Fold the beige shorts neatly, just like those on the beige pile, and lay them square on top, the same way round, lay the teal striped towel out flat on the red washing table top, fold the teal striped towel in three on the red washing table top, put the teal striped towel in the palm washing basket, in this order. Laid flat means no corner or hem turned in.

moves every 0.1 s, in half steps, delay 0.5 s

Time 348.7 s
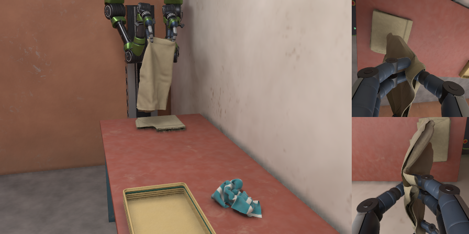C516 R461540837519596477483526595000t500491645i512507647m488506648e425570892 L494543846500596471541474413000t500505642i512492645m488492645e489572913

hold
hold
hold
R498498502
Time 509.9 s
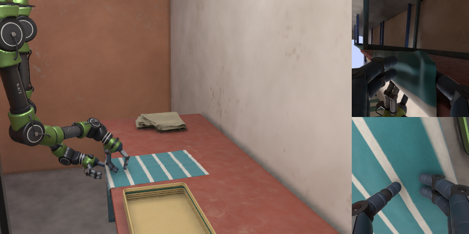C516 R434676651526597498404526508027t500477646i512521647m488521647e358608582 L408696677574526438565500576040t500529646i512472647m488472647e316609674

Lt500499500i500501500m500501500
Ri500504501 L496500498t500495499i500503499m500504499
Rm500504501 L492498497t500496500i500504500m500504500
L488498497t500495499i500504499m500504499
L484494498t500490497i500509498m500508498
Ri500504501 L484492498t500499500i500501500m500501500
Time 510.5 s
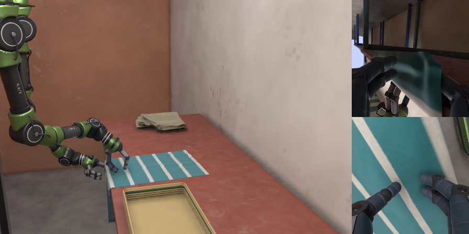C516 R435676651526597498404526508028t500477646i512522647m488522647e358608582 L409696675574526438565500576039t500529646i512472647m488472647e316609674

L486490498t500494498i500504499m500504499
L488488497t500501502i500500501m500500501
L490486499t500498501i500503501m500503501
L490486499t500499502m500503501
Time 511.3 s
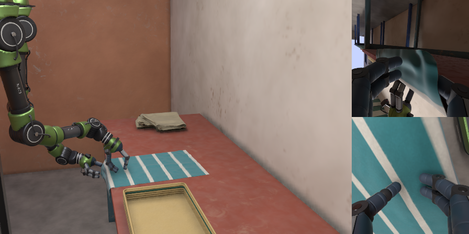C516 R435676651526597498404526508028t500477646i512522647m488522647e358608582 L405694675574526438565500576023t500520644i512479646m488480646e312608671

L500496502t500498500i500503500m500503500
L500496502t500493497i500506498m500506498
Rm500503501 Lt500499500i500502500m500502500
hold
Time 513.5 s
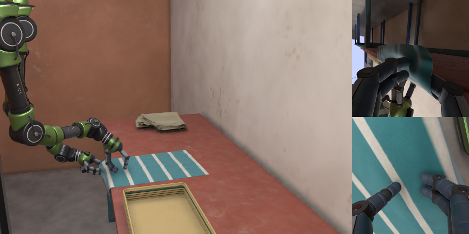C516 R434676651526597498404526508028t500477646i512522647m488522647e358608582 L404691676574526438565500576001t500509645i512491646m488491646e309607669

Ri500503501 L490508503
L491506505t500502500m500498501
L491506505
L491506505
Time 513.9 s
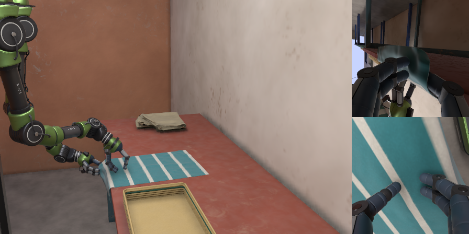C516 R434676651526597498404526508028t500477646i512522647m488522647e358608582 L402692677574526438565500576002t500510646i512490647m488491646e310608668

L491506505
L493506505
L494506503
Ri500502501m500501500
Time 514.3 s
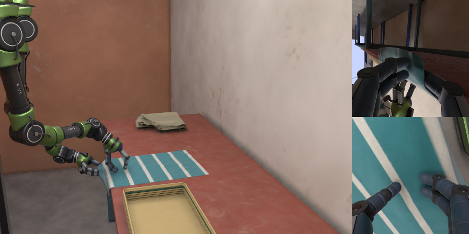C516 R434676651526597498404526508028t500477646i512522647m488522647e358608582 L401694678574526438565500576003t500510646i512490647m488490646e311608668

hold
hold
L496502498
L494506499
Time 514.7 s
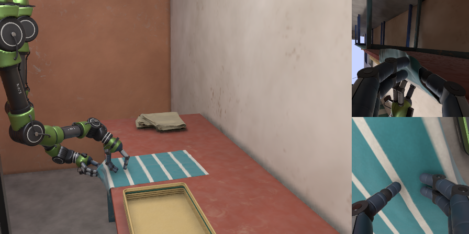C516 R434676651526597498404526508028t500477646i512522647m488522647e358608582 L399695679574526438565500576005t500511646i512490647m488489647e312608668

L492508499
L492508499
L492508499
L494508501
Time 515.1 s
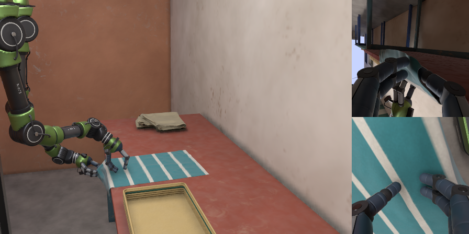C516 R434676651526597498404526508028t500477646i512522647m488522647e358608582 L399695679574526438565500576005t500511646i512490647m488489647e313608669

L492508501
L492508501
L492508499
L492510499
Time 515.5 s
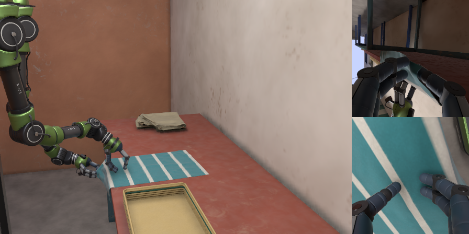C516 R434676651526597498404526508028t500477646i512522647m488522646e358608582 L398697679574526438565500576005t500511646i512490647m488489647e314608669

L492508499
L492508501
L492508501
L490508501
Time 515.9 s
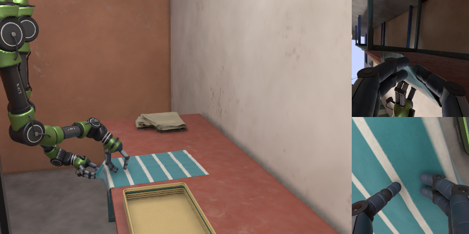C516 R434676651526597498404526508028t500477646i512522647m488522646e358608582 L396699679574526438565500576005t500511646i512490647m488489647e316608670

Rm500501501 L490508501
L490506501
L492508501
L492506501
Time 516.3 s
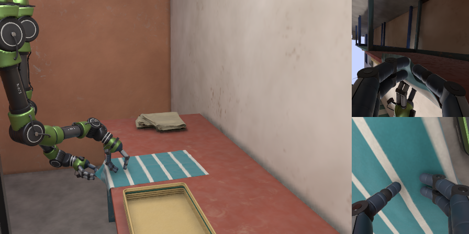C516 R434676651526597498404526508028t500477646i512522647m488522646e358608582 L395700679574526438565500576005t500511646i512490647m488489647e317609671

L490508501
L490506501
L490508501
Rm500501500 L492506501
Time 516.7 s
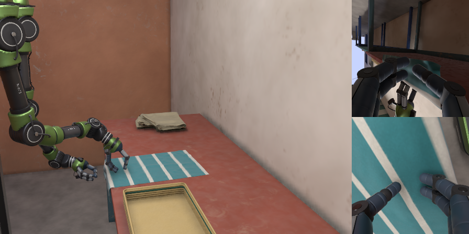C516 R434676651526597498404526508028t500477646i512522647m488522647e358608582 L393702680574526438565500576005t500511646i512490647m488489647e319609673

L494504501
hold
hold
hold
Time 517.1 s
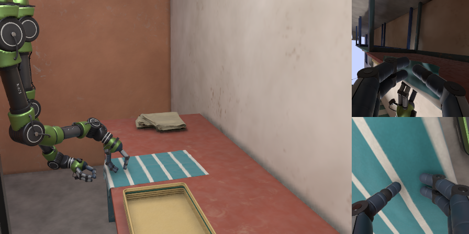C516 R434676651526597498404526508028t500477646i512522647m488522647e358608582 L392703680574526438565500576005t500511646i512490647m488489647e321609674

hold
hold
hold
hold
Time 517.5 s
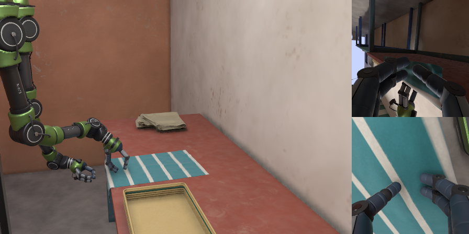C516 R434676651526597498404526508028t500477646i512522647m488522647e358608582 L391704680574526438565500576005t500511646i512490647m488489647e321609675

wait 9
L501498490504506500500t500501500i500498500m500499500
L502498480508512499500t500504500i500496500m500496500
L503496470512516499500t500505500i500495500m500495500
L504494465514518498500t500503500m500497500
L504490461516520498500t500503500i500496500m500497500
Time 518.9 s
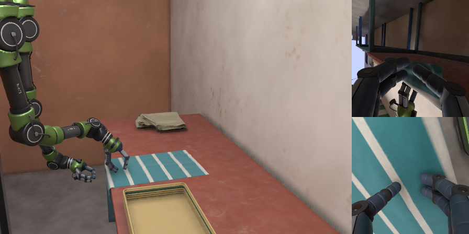C516 R434676651526597498404526508028t500477646i512522647m488522647e358608582 L391704680574526438565500576005t500511646i512490647m488489647e321609675

L505488459520520498500t500503500i500496500m500497500
L505484455524522497500t500503500m500497500
L505478455526522495500
L505472457527522493500
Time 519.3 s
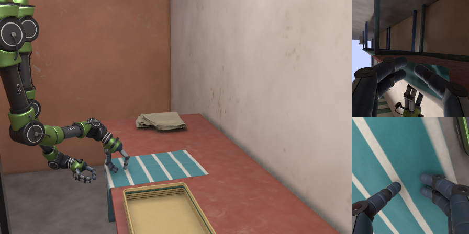C516 R434676651526597498404526508028t500477646i512522647m488522647e358608582 L391703676568530433571495570013t500516646i512486647m488486647e319609673

L508464461529522491500
L510454465533520488500
L513442472535516486500
Rm500502501 L516430484535508486500
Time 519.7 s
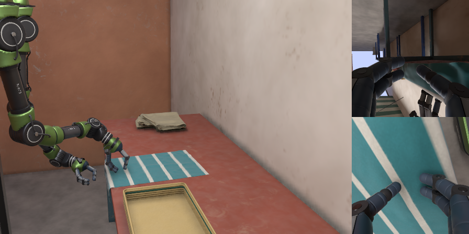C516 R434676651526597498404526508028t500477646i512522647m488522647e358608582 L392701668559538429580485558019t500518646i512482647m488483647e312608669

L520420498534502484500
Rm500502500 L521414512532496484500
L521410524530492484500
L520406534526486485500
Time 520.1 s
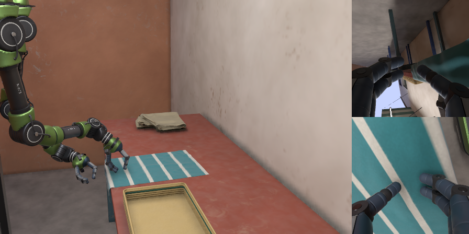C516 R434676651526597498404526508028t500477646i512522647m488522647e358608583 L394695662553548430585471545019t500519646i512482647m488482647e304606667

L519404540524482485500
L517402542522482485500
Rm500501501 L515406547523480487500
L520434556522476496500
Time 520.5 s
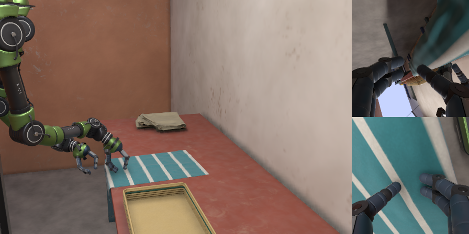C516 R434676651526597498404526508028t500477646i512522647m488522647e358608582 L397681663557557441582455536019t500519646i512482647m488482647e291602666

L531468565523474503500
L556484564523478505500
L583482559522482502500
L600472549522486500500
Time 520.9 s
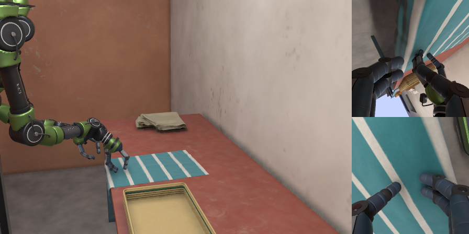C516 R434676651526597498404526508028t500477646i512522647m488523646e358608583 L401662671568560459573442536019t500519646i512482647m488482647e279597663

Ri500502500 L607466540520488498500
L608456532518490498500
L602454527516492496500
Ri500502501 L579460519512492497500
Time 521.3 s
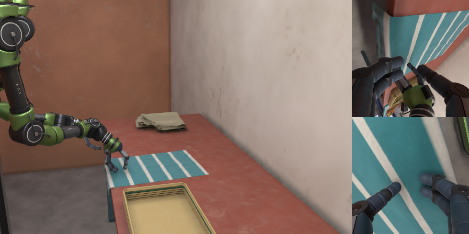C516 R434676651526597498404526508028t500477646i512522647m488522647e358608582 L408657682571565475569438537019t500519646i512482647m488482647e280597664

L552470514
L533480508504494500500
L527484507504496500500
L527484507504496500500
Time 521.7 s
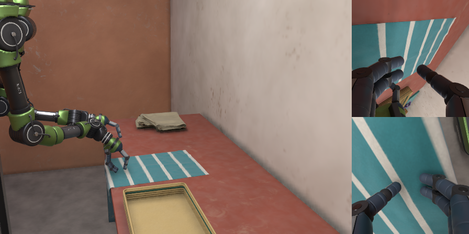C516 R434676651526597498404526508028t500477646i512522646m488522647e358608582 L428651689574567488566433535019t500519646i512482647m488482647e292603671

L527484505504498502500
L531482507504498502500
L550476512506494503500
L571470522509490507500
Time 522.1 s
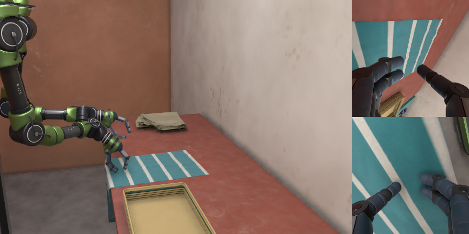C516 R434676651526597498404526508028t500477646i512522646m488522647e358608582 L438646692575566494564431534019t500519646i512482647m488482647e300606674

L585470525509488511500
L587476522510488513500
L583482519508488515500
L576488516508488517500
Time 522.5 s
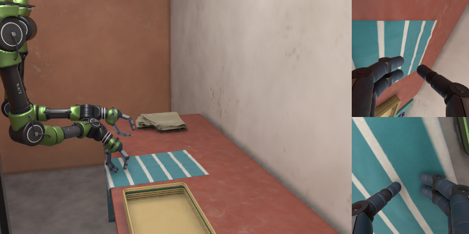C516 R434676651526597498404526508028t500477646i512522646m488522647e358608582 L443644693575566497563430534019t500519646i512482647m488482647e305607675

L570492512508488519500
L566494511506490519500
L559492509506492519500
L551492508504494520500
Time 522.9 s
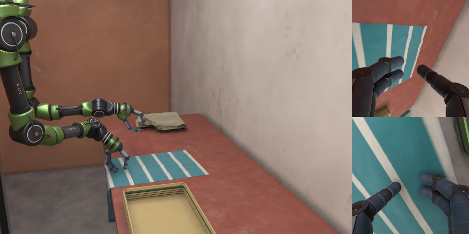C516 R435676651526597498404526508028t500477646i512522646m488522647e358608582 L460639699569572508566433535019t500519646i512482647m488482647e324609678

L545490507504494518500
Rm500502500 L537490506504494514500
L523492503503496510500
hold
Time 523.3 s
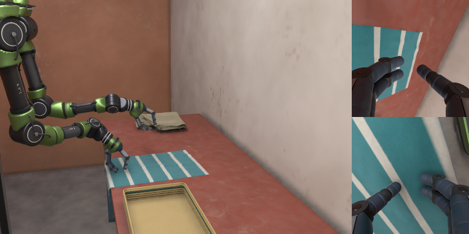C516 R434676651526597498404526508028t500477646i512522646m488522647e358608582 L471638701561578514570439536019t500519646i512482647m488482647e337608680

hold
L500498498
hold
hold
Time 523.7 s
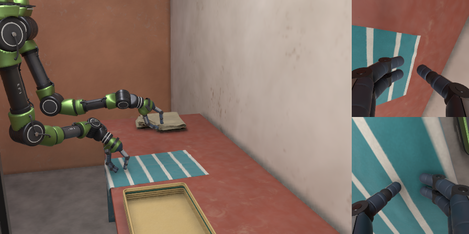C516 R435677651526597498404526508028t500477646i512522646m488522646e358608582 L479637703551584518575446538019t500519646i512482647m488482647e351605680

L498502500
R500502498m500501501e500508500 L498506500e500508500
Re500516498 L498514500e500516500
Re498524498 L498520498e500524500
Re498530496 L498526498e500528500
Re498534496 L500532498e502534500
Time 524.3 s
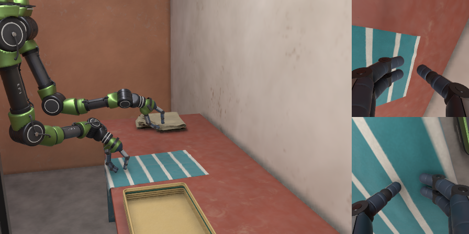C516 R434677651526597498404526508028t500477646i512522646m488522646e358608582 L480637703550584519576447538019t500519646i512482647m488482647e352604680

Re498540496 L500536500e502538500
Ri500503502e498544496 L500540500e502542500
Re498548498 L498544500e500546500
Re498550498 L498548498e500548500
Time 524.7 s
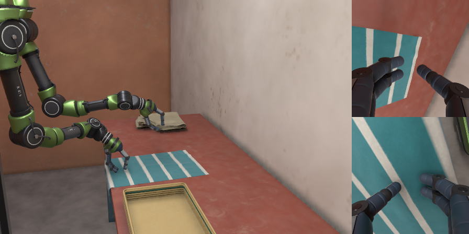C516 R435676651526597498404526508028t500477646i512522646m488522647e358610582 L479640703550584519576447538019t500519646i512482647m488482647e352607680

R500502498i500503501e500550500 L498550498e500550500
Re500550500 L500550498e500550500
Re500550502 L500550500e500550500
Re500550502 L500548500e502550500
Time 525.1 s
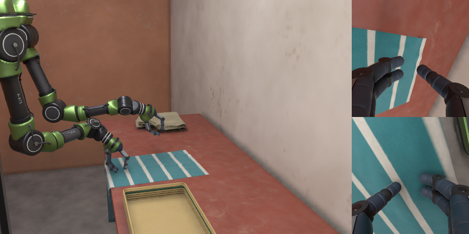C516 R435676651526597498404526508028t500477646i512522647m488522647e357617581 L479647703550584519576447538019t500519646i512482647m488482647e352613680

Re502550504 L498546500e500550500
Re502548504 L498544498e500548500
Re502544504 L498540498e500544500
Re503538506 L500536498e500538500
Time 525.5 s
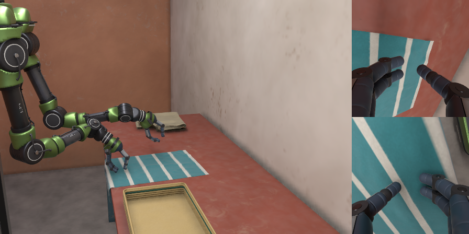C516 R435676651526597498404526508028t500477646i512522647m488522647e357628581 L479657703550584519576447538019t500519646i512482647m488482647e352625680

R500504498e503532506 L500530498e502532500
Re502526504 L500524500e502526500
Rm500501500 L498518500e500520500
Ri500504501 L498512500e500512500
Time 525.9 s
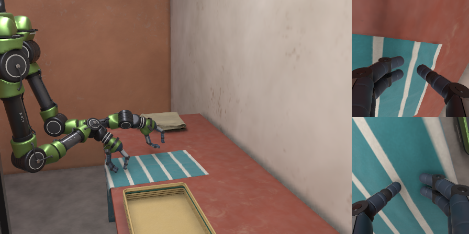C516 R435676651526597498404526508028t500477646i512522647m488522647e357635581 L479665703550584519576447538019t500519646i512482647m488482647e352631680

hold
hold
hold
L504502498
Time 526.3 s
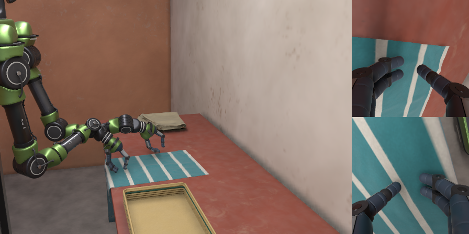C516 R435676651526597498404526508028t500477646i512522647m488522647e358642582 L479671703550584519576447538019t500519646i512482647m488482647e352639680

L508504497
Ri500503501 L514508496
L514512496
L514514496498500498500
R500502498 L512514499
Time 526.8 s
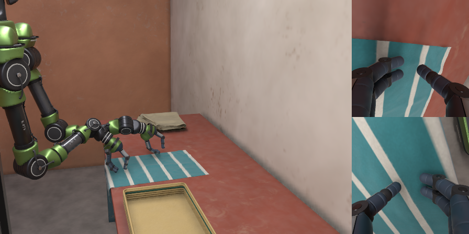C516 R435676651526597498404526508028t500477646i512522647m488522647e358643582 L480672703550584519576447538019t500519646i512482647m488482647e352639680

R506492495500500498500 L510512501
R513480494 L506510501
R523474493499500494500i500501500m500499500 L504508500
R531474490501500494500i500498499
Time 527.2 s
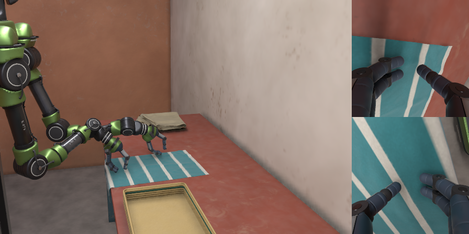C516 R435676651526597498404526508028t500477646i512522647m488522647e358643582 L482674702550584518576447538019t500519646i512482647m488482647e354638680

R543480485501498492500
R552484482499496490500
R562486479499496488500
R570488476499496488500i500499500
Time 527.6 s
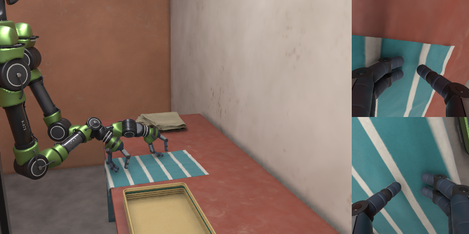C516 R436675651527596498404527508030t500477646i512525648m488523647e358643582 L484676702551584518575446538019t500519646i512482647m488482647e356638680

R579490473501496488500 Li500498501
R585492470498496486500
R588494474498496486500 Li500497501
R590494478498494486500
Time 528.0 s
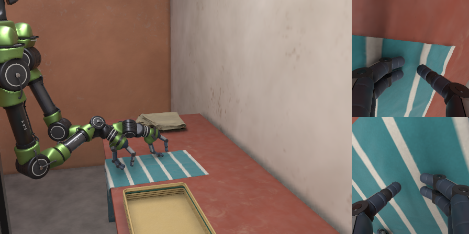C516 R445671648531595498405531506028t500477646i512523647m488522647e359643583 L484676702551584518575446538019t500519646i512483646m488482647e356638680

R589496484500494486500 L498500500
R589500486500496486500
R588502492501496488500 Li500496501
R588502494501498488500
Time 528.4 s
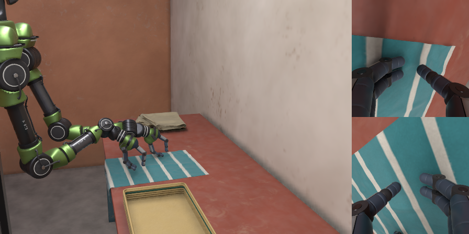C516 R459669644538592499408538504028t500477646i512522647m488522647e362642584 L484676702551584518575446538019t500519646i512483646m488482647e356638680

R584504497501498488500
R580504499501498490500
R575506502499496490500 Li500496501
R567508506499496490500
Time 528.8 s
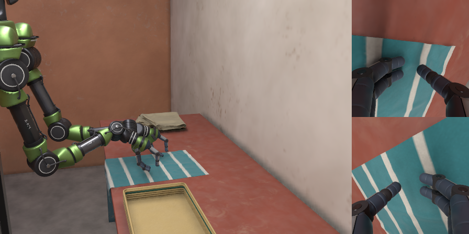C516 R478669641546589500411546501028t500477646i512522647m488522647e370640587 L484676702551584518575446538019t500519646i512483646m488482647e356638680

R557510508 Li500495501
R549512509501498494500
R539516510
R531522507
